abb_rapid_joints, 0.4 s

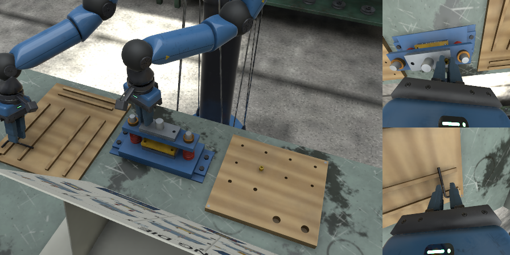R joints 35 29 56 10 -66 61, 583 -520 39, 34 -4 -94, 93 -13 34, 20. L joints -39 31 69 0 -100 -166, 497 -129 123, 0 -1 -100, -44 -90 1, 12. Torso joints 825. Base. Camera 1111 138 842, -64 -14 -75, -22 98 1
T_ROB_R: MoveAbsJ [34.6,28.5,55.6,9.9,-66.5,60.7], vmax, fine, tool0;
T_ROB_R: g_MoveTo 19.5;
T_ROB_L: MoveAbsJ [-39.5,31.2,68.7,0.2,-99.6,-166.4], vmax, fine, tool0;
T_ROB_L: g_MoveTo 11.7;
Set_torso [824.9];
Set_base [0.0,0.0,0.0];

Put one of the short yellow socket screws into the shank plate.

T_ROB_R: MoveAbsJ [34.6,28.6,55.5,9.9,-66.4,60.7], vmax, fine, tool0;
T_ROB_L: MoveAbsJ [-39.6,31.2,68.7,0.1,-99.6,-159.4], vmax, fine, tool0;
T_ROB_L: g_MoveTo 26.7;
Set_base [0.1,0.0,0.0];
